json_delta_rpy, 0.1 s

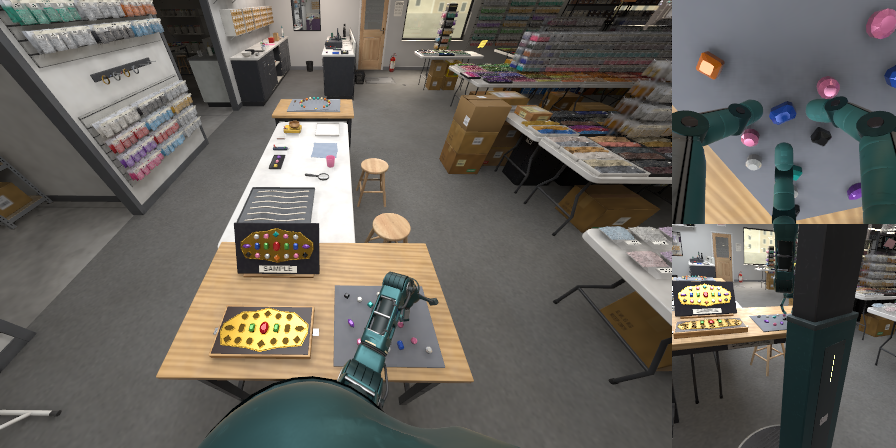R 374 -360 39, 0 0 -100, -29 96 0, 44, tips 0 -30 152, 27 15 152, -26 15 152. Base. Head -19 45. Camera 107 -27 833, 67 -23 -71, -33 -94 0

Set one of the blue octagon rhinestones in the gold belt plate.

{"arm": {"position": {"x": 0.5, "y": 0.1, "z": -9.2}, "grip": 0.16, "thumb": {"thumb_x": 0.0, "thumb_y": 4.6, "thumb_z": 0.0}, "index": {"index_x": -3.3, "index_y": -2.2, "index_z": 0.0}, "middle": {"middle_x": 3.3, "middle_y": -2.2, "middle_z": 0.0}}}
